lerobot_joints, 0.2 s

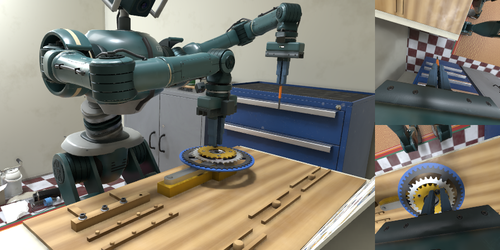R joints 87 13 -83 100 -92 96 -89, 391 21 86, 0 0 -100, 6 100 0, 14. L joints 144 62 -127 102 115 -98 125, 408 346 233, 0 0 -100, -100 -3 0, 4. Torso joints 326. Base. Camera 875 -647 321, -64 73 -23, 75 67 4
{"right_j1.pos": 87.4, "right_j2.pos": 12.5, "right_j3.pos": -83.1, "right_j4.pos": 100.1, "right_j5.pos": -91.5, "right_j6.pos": 96.5, "right_j7.pos": -89.4, "right_grip.pos": 13, "left_j1.pos": 143.8, "left_j2.pos": 62.4, "left_j3.pos": -126.6, "left_j4.pos": 102.4, "left_j5.pos": 114.8, "left_j6.pos": -98.0, "left_j7.pos": 125.4, "left_grip.pos": 4, "t1.pos": 325.9, "forward.pos": 0.0, "left.pos": 0.0, "turn_left.pos": 0.0}

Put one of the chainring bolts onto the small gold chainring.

{"right_j1.pos": 87.7, "right_j2.pos": 12.5, "right_j3.pos": -83.4, "right_j4.pos": 100.1, "right_j5.pos": -91.4, "right_j6.pos": 96.3, "right_j7.pos": -119.6, "right_grip.pos": 13, "left_j1.pos": 143.9, "left_j2.pos": 62.4, "left_j3.pos": -126.6, "left_j4.pos": 102.4, "left_j5.pos": 114.8, "left_j6.pos": -98.0, "left_j7.pos": 125.4, "left_grip.pos": 0, "t1.pos": 326.0, "forward.pos": -0.1, "left.pos": -0.1, "turn_left.pos": 0.0}
